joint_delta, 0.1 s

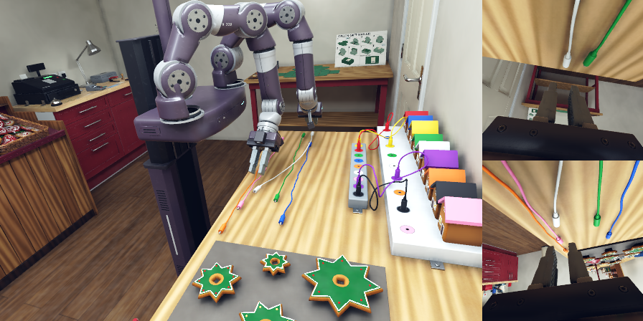R joints -44 29 54 91 145 -50 -5, 258 -137 924, -9 -70 -71, 99 -13 0, 22. L joints -1 33 47 96 96 -45 -6, 359 343 923, -2 71 -71, -100 -1 1, 22. Torso joints 801. Base. Camera 543 -915 1359, -36 83 -43, 93 34 -11

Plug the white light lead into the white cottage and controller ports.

R512541496468520501504500 L502532506473493501514500
